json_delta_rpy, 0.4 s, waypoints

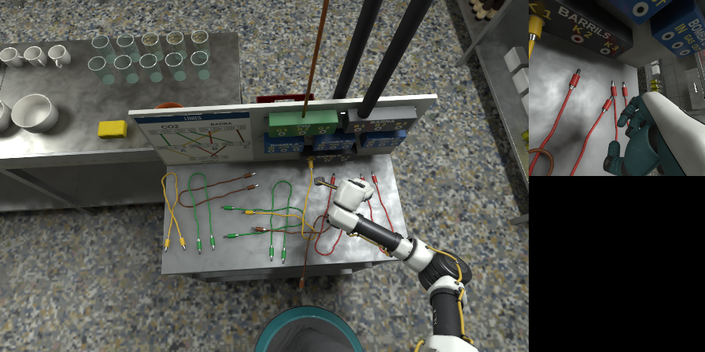R 311 -545 946, -25 15 -96, 8 -98 -17, 12, tips 17 28 106, 17 66 108, 6 43 74, -10 40 66, -21 39 60. Base. Camera 354 -118 2003, 22 -28 -93, -80 -60 -1

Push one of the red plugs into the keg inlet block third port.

{"arm": {"position": {"x": 12.4, "y": -28.3, "z": -4.5}, "rotation": {"roll": -7.5, "pitch": -14.1, "yaw": -25.9}, "grip": 0.13, "thumb": {"thumb_x": 0.0, "thumb_y": -0.2, "thumb_z": 0.1}, "index": {"index_x": -0.4, "index_y": -0.2, "index_z": -0.1}, "middle": {"middle_x": 0.0, "middle_y": 0.1, "middle_z": 0.2}, "ring": {"ring_x": -0.1, "ring_y": 0.0, "ring_z": -0.4}, "little": {"little_x": 0.3, "little_y": -0.1, "little_z": 0.0}}}
